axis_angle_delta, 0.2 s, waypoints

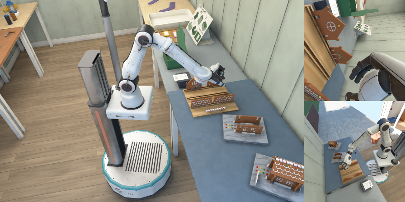R 679 158 183, 73 16 -66, -16 99 5, 38, tips 21 37 176, 34 96 178, 9 96 178, -14 57 94, -30 55 85. Base. Camera 441 -1157 1218, -15 72 -68, 99 13 -8

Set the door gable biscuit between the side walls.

position: -2.2 4.5 0.4; rotation: -0.01 -0.18 0.98 3.6; gripper: 3.8; thumb: 0.0 0.0 0.0; index: 0.0 0.0 0.0; middle: 0.0 0.0 0.0; ring: 0.0 0.1 -0.1; little: 0.0 0.0 0.0
base: 0.0 0.0 0.0
